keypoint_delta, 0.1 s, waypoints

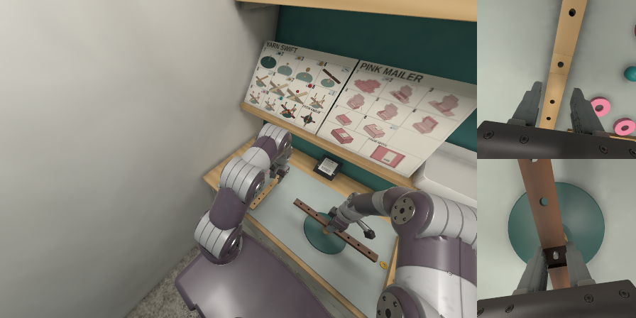R 408 724 241, 0 100 1, -69 1 -73, 30. L 210 751 513, 0 100 1, -74 0 67, 44. Base. Camera 813, 0 75 66, 100 0 0

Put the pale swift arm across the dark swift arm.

R502512500480500479520500521 L500520500 B500500500
